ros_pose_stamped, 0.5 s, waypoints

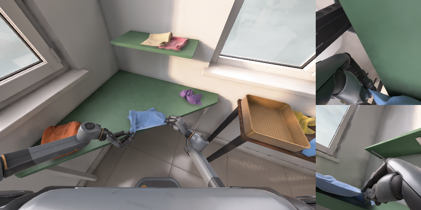R 468 -57 813, 45 76 -48, 54 20 82, 0, tips 14 45 124, 24 52 125, 6 53 126, -13 48 121. L 389 156 810, 52 -84 -18, 66 25 71, 0, tips 9 -43 122, 23 -44 122, 6 -55 128, -13 -48 121. Base. Head 0 50. Camera 126 0 1398, 64 0 -77, 0 -100 0
right_pose: {position: {x: 0.4678, y: -0.0571, z: 0.8128}, orientation: {x: 0.374, y: 0.774, z: 0.508, w: 0.042}}
right_gripper: {position: 0.0000}
right_thumb: {thumb_x: 0.0144, thumb_y: 0.0446, thumb_z: 0.1240}
right_index: {index_x: 0.0239, index_y: 0.0523, index_z: 0.1251}
right_middle: {middle_x: 0.0056, middle_y: 0.0527, middle_z: 0.1261}
right_ring: {ring_x: -0.0126, ring_y: 0.0477, ring_z: 0.1205}
left_pose: {position: {x: 0.3894, y: 0.1558, z: 0.8097}, orientation: {x: 0.607, y: 0.474, z: -0.069, w: 0.635}}
left_gripper: {position: 0.0000}
left_thumb: {thumb_x: 0.0092, thumb_y: -0.0426, thumb_z: 0.1222}
left_index: {index_x: 0.0232, index_y: -0.0437, index_z: 0.1225}
left_middle: {middle_x: 0.0056, middle_y: -0.0547, middle_z: 0.1285}
left_ring: {ring_x: -0.0126, ring_y: -0.0480, ring_z: 0.1213}
base: {forward: 0.0000, left: 0.0000, turn_left: 0.000}
head: {pan: 0.001, tilt: 0.881}

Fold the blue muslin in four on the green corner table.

right_pose: {position: {x: 0.4615, y: -0.0593, z: 0.8078}, orientation: {x: 0.374, y: 0.774, z: 0.509, w: 0.042}}
right_gripper: {position: 0.0004}
right_thumb: {thumb_x: 0.0207, thumb_y: 0.0763, thumb_z: 0.1093}
right_index: {index_x: 0.0220, index_y: 0.0345, index_z: 0.1167}
right_middle: {middle_x: 0.0056, middle_y: 0.0405, middle_z: 0.1202}
right_ring: {ring_x: -0.0131, ring_y: 0.0475, ring_z: 0.1204}
left_pose: {position: {x: 0.3815, y: 0.1588, z: 0.8061}, orientation: {x: 0.606, y: 0.474, z: -0.068, w: 0.635}}
left_thumb: {thumb_x: 0.0205, thumb_y: -0.0685, thumb_z: 0.1096}
left_index: {index_x: 0.0218, index_y: -0.0321, index_z: 0.1161}
left_middle: {middle_x: 0.0056, middle_y: -0.0390, middle_z: 0.1196}
left_ring: {ring_x: -0.0131, ring_y: -0.0479, ring_z: 0.1213}
